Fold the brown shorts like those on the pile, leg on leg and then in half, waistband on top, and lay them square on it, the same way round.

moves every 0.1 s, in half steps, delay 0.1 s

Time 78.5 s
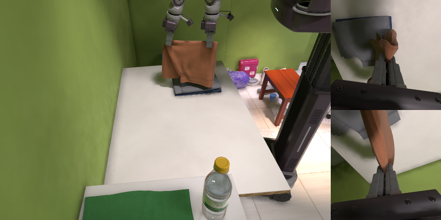C541 R499627528478597504481500402007e570534535 L551628518500600500481500402008e577509497

hold
hold
hold
L502498500
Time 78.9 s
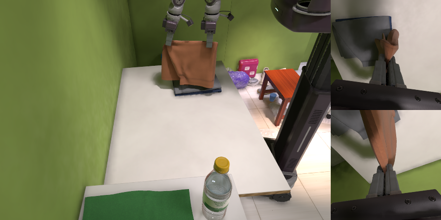C541 R499627528478597504481500402007e570534535 L551628518500600500481500402008e577509497

hold
hold
hold
hold
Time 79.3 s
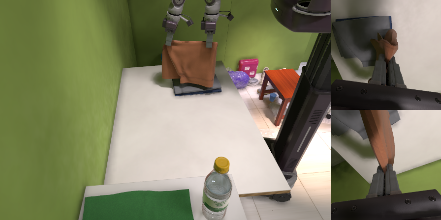C541 R499627528478597504481500402007e570534535 L551628518500600500481500402008e577509497

hold
hold
hold
hold
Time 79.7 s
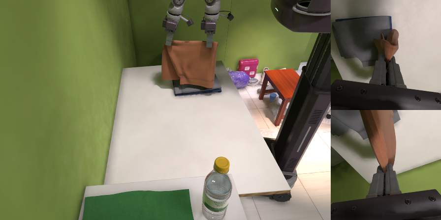C541 R499627528478597504481500402007e570534535 L551628518500600500481500402008e577509497

hold
hold
hold
hold
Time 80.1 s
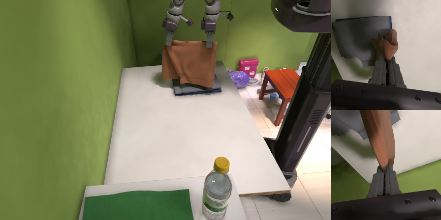C541 R499627528478597504481500402007e570534535 L551628518500600500481500402008e577509497

hold
hold
hold
hold
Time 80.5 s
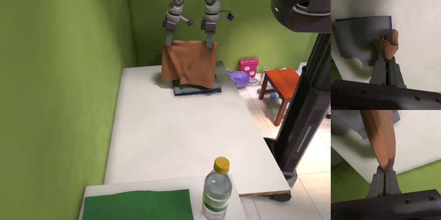C541 R499627528478597504481500402007e570534535 L551628518500600500481500402008e577509497

hold
hold
hold
hold
